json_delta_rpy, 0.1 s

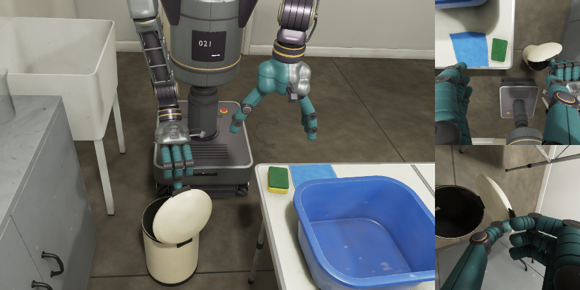R 743 -133 606, 68 11 -72, 71 11 69, 0, tips 0 1 231, 37 18 173, 0 18 173, -37 18 173. L 776 162 902, 0 0 -100, 0 -100 0, 202, tips 0 120 232, 37 -117 234, 0 -117 234, -37 -117 234. Camera 1625 -122 1546, -76 10 -64, 8 99 7

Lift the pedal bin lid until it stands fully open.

{"right": {"position": {"x": 10.9, "y": 5.3, "z": 1.0}}}
